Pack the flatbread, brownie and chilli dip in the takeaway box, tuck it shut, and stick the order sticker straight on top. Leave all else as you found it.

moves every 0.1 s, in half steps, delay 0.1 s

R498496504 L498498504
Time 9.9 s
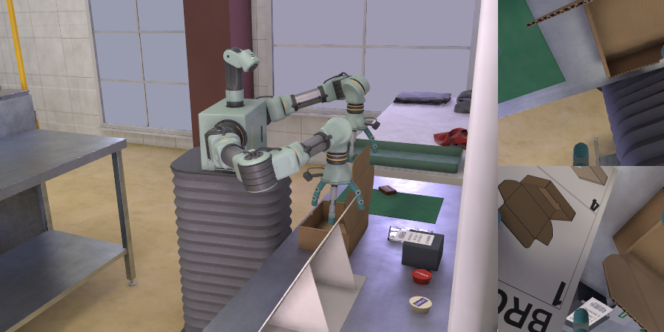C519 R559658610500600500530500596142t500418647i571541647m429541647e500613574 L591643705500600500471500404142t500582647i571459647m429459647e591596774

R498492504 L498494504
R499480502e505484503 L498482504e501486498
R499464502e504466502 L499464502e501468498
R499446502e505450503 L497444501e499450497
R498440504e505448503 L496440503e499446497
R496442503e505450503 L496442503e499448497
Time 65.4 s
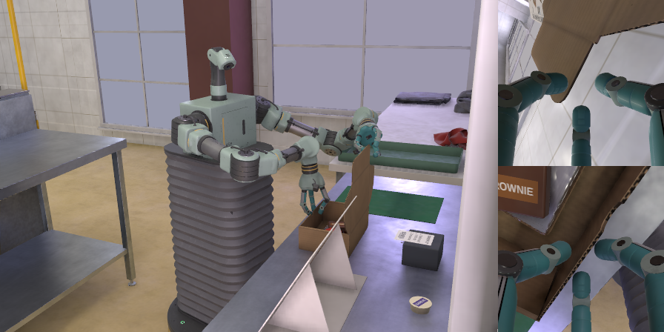C519 R554695693512599494411514544026t500482646i519511646m481511646e490636655 L603637690489524404555582515028t500522646i518489647m480489647e586662801

Rt500504500i496497500m504498500 L481496469t500495500i495503500m505503500
Rt500504500i496497500m504498500 L490496484i495503500m505503500
Rt500504500i496498500m504498500 Lt500495500i495503500m505503500
Rt500504500i496498500m504498500 Lt500495500i495503499m505503499
Rt500505500i496498500m504498500 Li495503499m505503499
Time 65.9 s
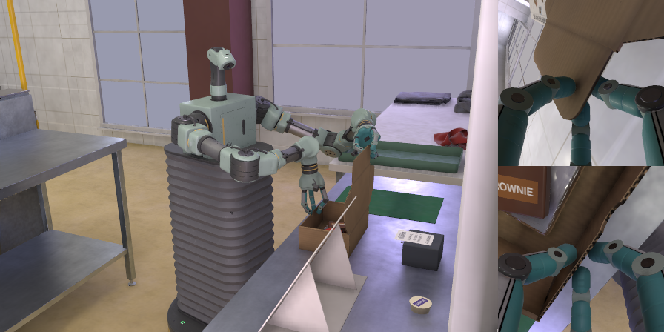C519 R554695693512599494411514544013t500487647i513508647m486508646e490636655 L601637685489524404555582515013t500515646i512493647m487493647e585662796

Rt500499500i496498500m504497500 Lt500495500i499501499m505503500
Ri496497500m504497500 Lt500495500
Ri495497500m504497500 Lt500494500m504502500
Ri495497500m505497500 Lt500494500m505503500
Ri495497500m505497500 L496498500t500495499i498501499m503502499
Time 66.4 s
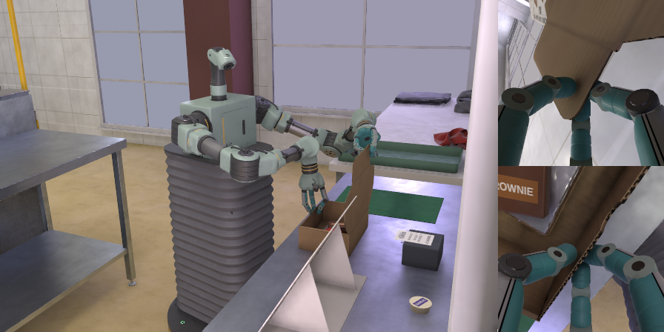C519 R554695693512599494411513544006t500487647i508505647m491505647e490636655 L601637685489524404555582515005t500510647i512493647m493496647e585662796

Rt500503499i496498498m503498498 Lt500492495i489506494m509505494
Rt500514493i484490488m516491488 Lt500487491i482511489m516509488
Rt500523486i473484476m527485477 Lt500483489i477513485m520512484
Rt500527482i469482470m531482471 Lt500484490
Rt500526483
L497496501
L499496502
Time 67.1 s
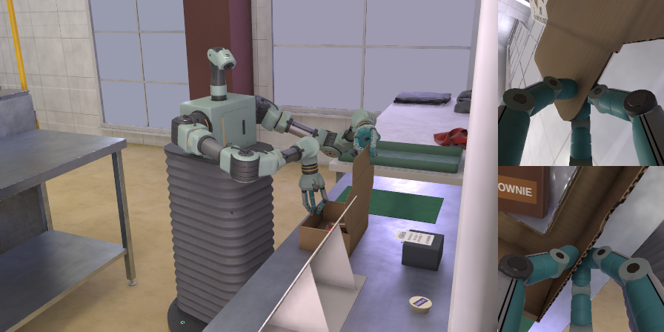C519 R554695693512599494411513544000t500489646i505503646m495503646e490636655 L600637685489524404556582514000t500507646i510494646m495497646e585662796

hold
hold
hold
L492496503498502490500
L489496504497504479500
L484498506496506467500
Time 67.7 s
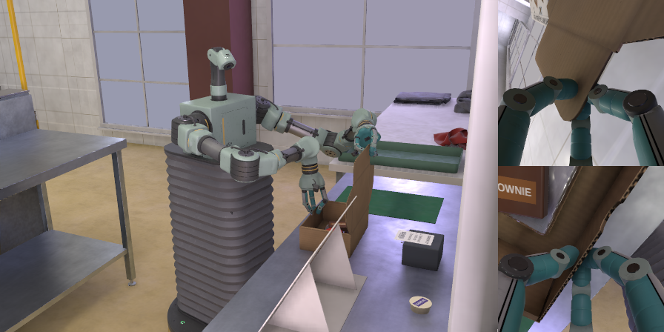C519 R554695693512599494411513544000t500490646i505503646m495503646e490636655 L601637685489524404557581514000t500507646i510494646m495497646e585662796

L483498507497508461500
L481500507496510458500
L481500507496510456500
L481502507496510456500i481513486
L481504507496510456500
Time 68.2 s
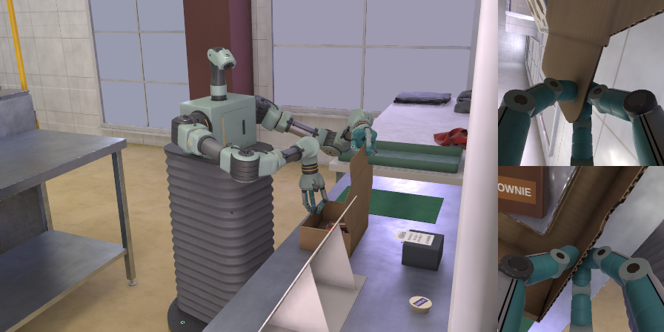C519 R554695693512599494411513544000t500490646i505503646m495503646e490636655 L598637687490524403578562507000t500507646i508493646m494498646e586662800

L483506507496510456500m521509485
L483510507496510456500
L484512506496510456500i483515486
L485514504498510457500i483517487
L485518504498510457500i482515486m521510485
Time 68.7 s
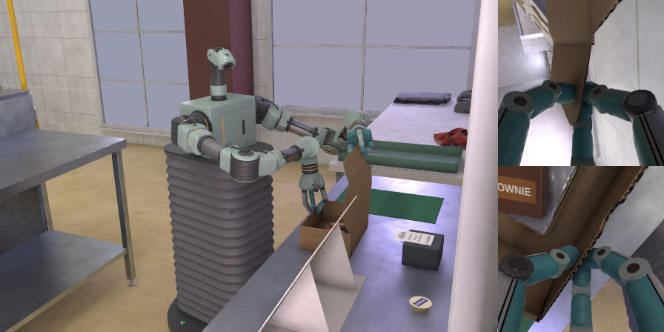C519 R554695693512599494411513544000t500490646i505503646m495503646e490636655 L594638689489523403595533497000t500507646i507491646m494498646e586662803

L488520503496510456500
L489522504496510456500
L490522502496510456500i486516488
L492526503499510455500
L492528503498510457500
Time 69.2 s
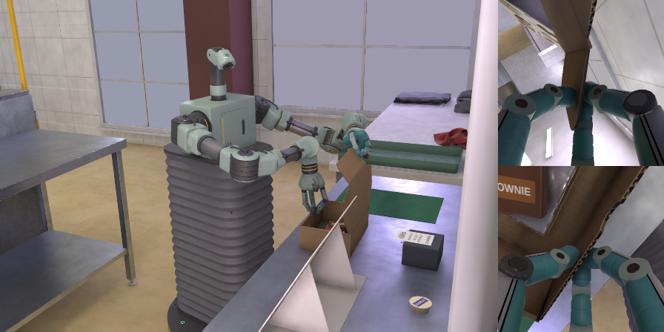C519 R554695693512599494411513544000t500490646i505503646m495503646e490636655 L592640690489523403599503489000t500507646i504490645m493499646e587662807

L495530502498510457500i488516489
L495530502498510457500
L497530501498510457500
L497528501498510457500i486516487
L500528500499510460500
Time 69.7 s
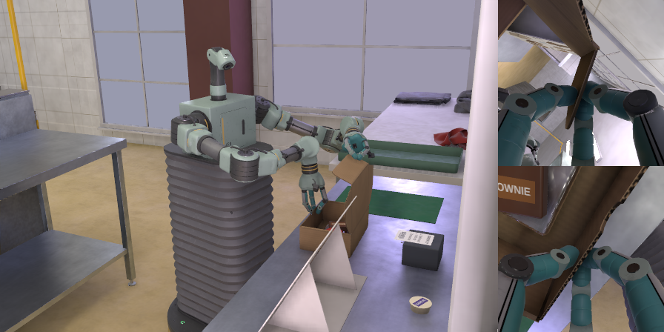C519 R554695693512599494411513544000t500490646i505503646m495503646e490636655 L590645690489523403592465482000t500507646i504491645m493499646e586662809

L500526500499510460500
L500528500499510460500
L503526499497510459500
L503524499498508462500
L504522500500508467500
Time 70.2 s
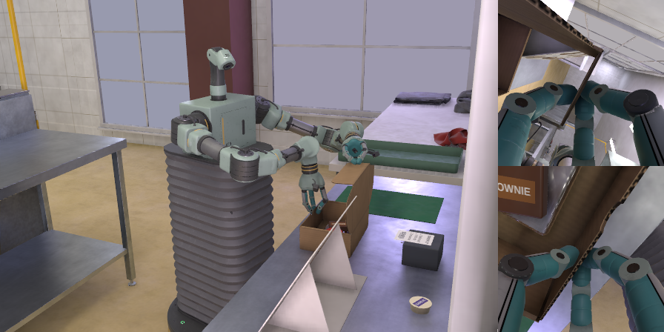C519 R554695693512599494411513544000t500490646i505503646m495503646e490636655 L590649690489523403574437477001t500508646i505491646m493500646e586662811

R502496505501504498500 L504516500502508481500i484516486
R506496512501506498500 L508512502503510493500
R512498521499512497500 L512510503504512500500
R516498527498516499500 L515508505504516500500
R520498532498520499500 L519506507504520502500
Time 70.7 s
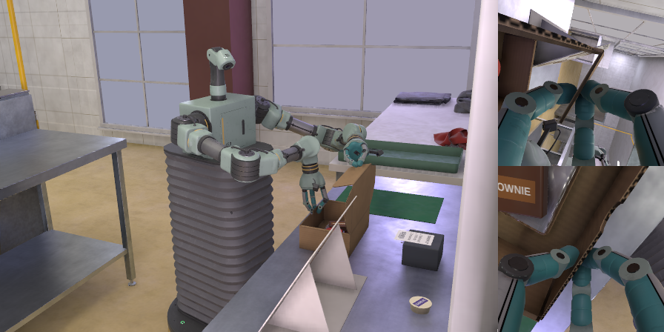C519 R555695695512599494413513547000t500490646i505503646m495504646e492636656 L592651690486523404561426474001t500508646i506492646m494501645e587661812

R521496534500522500500 L520506505504522502500
R522496533501522498500 L518506504504522502500
R518496526501520498500 L514506502504520502500
R515498520498514499500 L508506502504516502500
R509498513498510499500 L504506500504510502500
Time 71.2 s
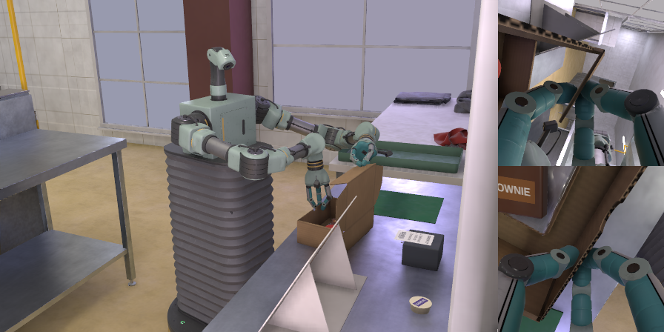C519 R559695701511599492421513559000t500490646i505503646m495504646e499637663 L595651691473523407557425465001t500508646i506492646m494501645e588660808

R503496508
L498504499
hold
hold
Rt500513493i483490488m516490488 Lt500491496i491508494m511504494
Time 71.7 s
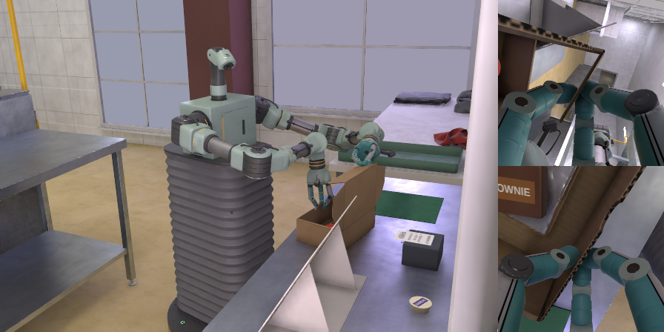C519 R561695703510599491424514564000t500490646i505503646m495504646e501637665 L597651691467523408555426462001t500508646i506492646m494501645e588659807

Rt500501500i499500500m501500500 L496500498t500501500i499500500m501500500
Rt500498500i501501500m499501500 L496498498t500502500i501499500m499499500
Rt500497500i502501500m498501500 L496494498t500503500i502499500m498498500
R498496499t500497499i503501499m497501499 L497492501t500503499i504498499m497498499
R498490499t500492500i509505500m492504500 L500490504t500507499i508497500m492493500
R498470499t500484500i516509500m484509500 L508490520t500517499i515494500m483486500
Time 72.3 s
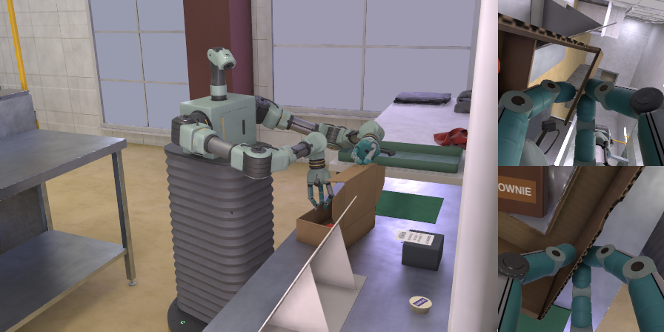C519 R561694704510599491424514564006t500486646i508505646m492505646e501637665 L597650692467524409555426461008t500513646i509490646m490501645e588658807

R497448501t500484501i517510501m483510501 L520490536t500521500i516495501m479482500
R497426501t500490500i513507500 L533494560t500513500m481483499
R494420499 L541498577501500498500t500504500m488486499
R477444487502498496500m497501500 L539508576502500492500m495490499
R458478471502494492500 L533520566503500484500t500499501m502496501
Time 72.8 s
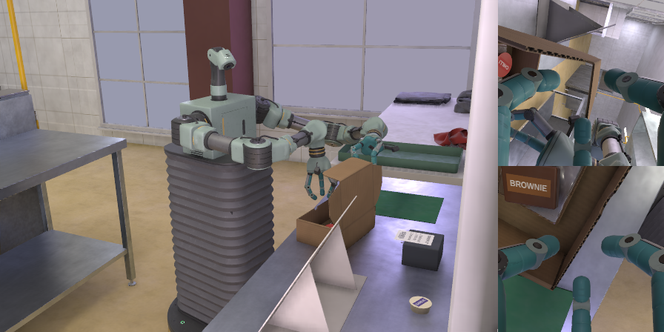C519 R561682703511599491424514564044t500470646i526515647m474515647e501628664 L604650703467524409555426461051t500531646i526485647m465480645e589656814

R442496439502486481500 L537536562507500472500m507504502
R438492411502480472500e386530408 L551546560508500464500m508507502
R447476393503474466500e368534409 L571546541511500459500m507506501
R459464390504472464500e360526418 L585534512510500460500m504504500
R473454390505472462500e365524436 L575514487508500469500
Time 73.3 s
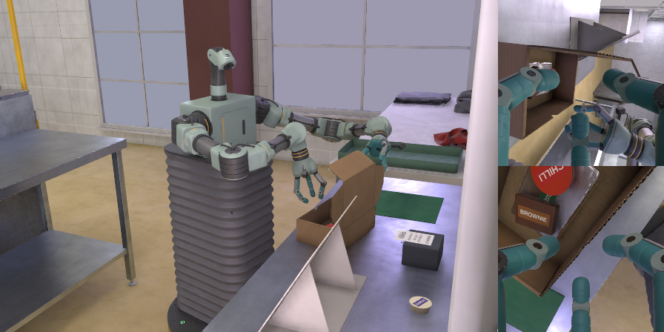C519 R550678687530595495420528553045t500470646i526515646m474515647e482631648 L616659715475536410536417457046t500531647i526484647m472483647e589654823

R481450387505474462500e369520449 L551502476507498477500
R487448388505474462500 L525496481504498486500
R491446389503472461500 L507496490
R497444390503472461500
R501444390503472461500
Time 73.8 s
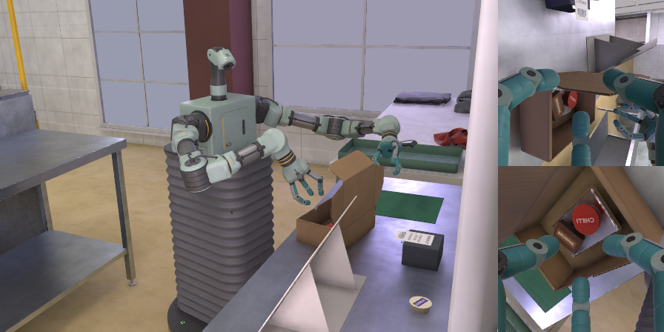C519 R548667662556583507422550537045t500470646i526515646m474515647e452635637 L626661712480542412525415454045t500531647i526484647m473485647e591649815

R507446388505474462500 L497496501
R508450386505474462500
R510454385503472461500
R514464387503472461500
R517488391503474461500
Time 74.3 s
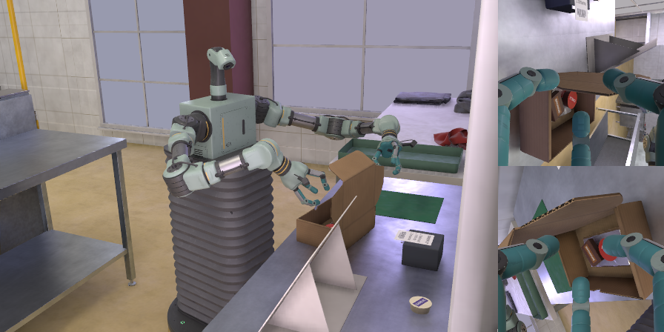C519 R550655637574563524433570523045t500470646i526515646m474515647e440638636 L626661712480542411525415454045t500531647i526484647m473485647e591649815

R519514400502474463500
R514536429501478470500
R507542461500484476500
R500534487501492485500
hold
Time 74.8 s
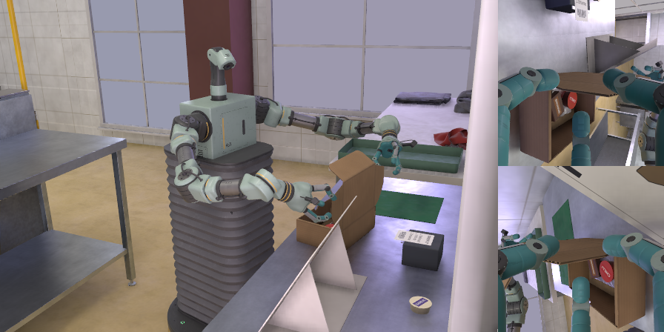C519 R553659620581543539448584514045t500470646i526515646m474515647e448644638 L626661711480542412525415454045t500531647i526484647m473485647e591649815

hold
R498496504
hold
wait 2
R498498504
R500496504
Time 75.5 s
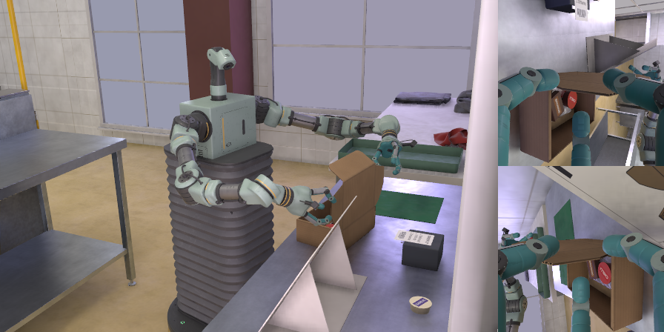C519 R553661620582542539450585514045t500470646i526515646m474515647e448646638 L626661712480542411525415454045t500531647i526484647m473485647e591649816

hold
R498496504
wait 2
R505498518498498499500t500504500i496498500m504498500 L485496489499502497500t500494500i495503500m505502500
R513496533496498498500 L474496476498502495500
R524496547495498497500t500504500i496498500m504498500 L462498464499504493500t500494500i495503500m504503500
